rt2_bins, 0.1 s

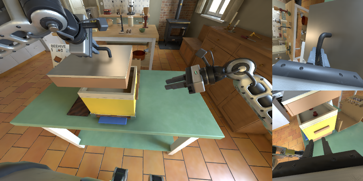R 436 -82 246, 15 82 -55, 98 -17 1, 28. L 483 242 359, 74 8 -66, -66 -7 -75, 14. Base. Head 9 46. Camera 120 13 514, 69 11 -72, 15 -99 0

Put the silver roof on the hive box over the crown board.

0 128 128 128 128 128 128 190 128 118 122 128 128 128 255 128 128 128 128 128
